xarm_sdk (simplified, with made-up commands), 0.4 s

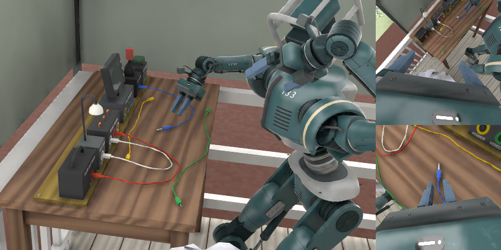R 327 -389 884, 57 32 -76, 49 -87 0, 24. L 307 297 1301, 38 -63 -67, -91 -14 -39, 110. Base. Camera 812 1298 1747, -27 -85 -46, -96 26 7
right.set_servo_cartesian([327.1, -389.2, 884.4, -179.9, -40.5, 29.0])
right.set_gripper_position(186)
left.set_servo_cartesian([307.1, 297.5, 1301.1, -150.0, -38.9, -101.5])
left.set_gripper_position(850)
base.move(0.0, 0.0, 0.0)

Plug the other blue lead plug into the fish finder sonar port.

right.set_servo_cartesian([358.9, -372.2, 861.3, -179.9, -40.5, 26.7])
right.set_gripper_position(209)
left.set_servo_cartesian([307.1, 297.4, 1301.1, -150.0, -38.9, -101.5])
base.move(0.2, -0.1, 0.0)
